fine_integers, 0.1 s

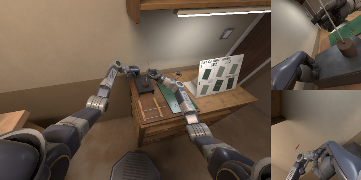R 618 -16 224, -26 94 20, 97 26 3, 0, tips 18 38 106, 19 52 108, 6 45 63, -10 43 56, -22 42 51. L 717 54 99, 18 -24 -95, -55 78 -30, 0, tips 15 -47 121, 23 -54 127, 3 -50 124, -12 -51 122, -27 -53 109. Base. Camera 108 8 623, 65 7 -75, 10 -99 0
61822,-1567,22358,-8688,-11681,-11073,0,1764,3850,10616,1907,5160,10809,645,4460,6289,-995,4325,5571,-2240,4206,5118,71745,5392,9887,-9097,28644,-4399,0,1485,-4748,12106,2257,-5354,12652,343,-4997,12376,-1229,-5072,12171,-2710,-5258,10873,0,0,0

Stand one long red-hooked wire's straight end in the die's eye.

62043,-1565,21188,-8739,-11607,-11016,0,1854,4453,10313,2009,4564,10399,642,4462,6350,-1003,4346,5552,-2214,4209,5130,71231,5352,7697,-9109,28951,-4047,0,1594,-4987,12044,2138,-4577,12366,373,-4779,12375,-1227,-5148,12170,-2703,-5265,10872,-3,-1,0
